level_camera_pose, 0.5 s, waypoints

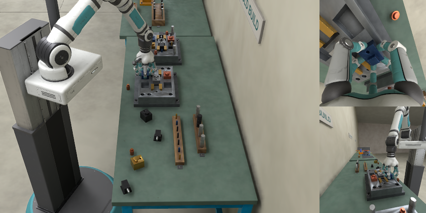R -69 1222 1762, -1 100 0, -2 0 100, 47, tips 0 -35 146, 26 -9 146, 16 25 145, -15 25 145, -25 -9 145. Base. Camera 2164, 1 64 77, 100 -1 0
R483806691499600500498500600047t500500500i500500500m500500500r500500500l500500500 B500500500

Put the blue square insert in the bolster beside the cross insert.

R483808691500600500498500600031t500517492i478505487m499484494r502482492l521505489 B500499500
